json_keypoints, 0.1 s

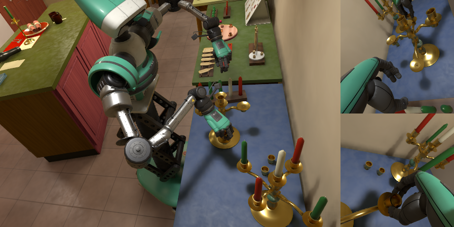R 427 -213 202, 2 3 -100, 79 -61 0, 23, tips 16 27 124, 23 67 125, 7 65 124, -10 42 56, -22 42 51. L 398 166 274, 0 1 -100, -50 87 1, 42, tips 16 -18 124, 23 -75 125, 6 -75 125, -10 -40 66, -21 -39 60. Base. Camera 503 -861 1022, -29 65 -70, 96 20 -22
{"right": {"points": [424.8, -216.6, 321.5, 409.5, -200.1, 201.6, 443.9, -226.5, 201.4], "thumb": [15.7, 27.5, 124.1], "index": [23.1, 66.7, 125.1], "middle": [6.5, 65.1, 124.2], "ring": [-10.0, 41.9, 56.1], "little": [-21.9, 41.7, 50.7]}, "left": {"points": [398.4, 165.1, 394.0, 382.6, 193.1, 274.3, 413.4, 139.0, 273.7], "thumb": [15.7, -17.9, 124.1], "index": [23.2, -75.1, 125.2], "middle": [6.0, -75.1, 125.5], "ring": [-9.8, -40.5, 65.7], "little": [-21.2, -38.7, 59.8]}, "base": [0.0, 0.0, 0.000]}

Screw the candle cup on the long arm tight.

{"right": {"points": [426.0, -215.8, 320.1, 420.5, -202.1, 200.2, 434.9, -226.5, 200.1], "thumb": [15.7, 40.5, 120.1], "index": [22.3, 60.9, 123.7], "middle": [5.5, 62.1, 123.2], "ring": [-10.0, 42.9, 56.1], "little": [-21.6, 41.8, 50.5]}, "left": {"points": [398.8, 164.8, 393.8, 383.0, 192.9, 274.1, 413.7, 138.8, 273.5], "thumb": [15.7, -17.7, 124.0], "index": [23.1, -75.6, 125.2], "ring": [-9.9, -40.6, 65.3], "little": [-20.9, -38.7, 59.9]}, "base": [0.1, 0.0, 0.000]}
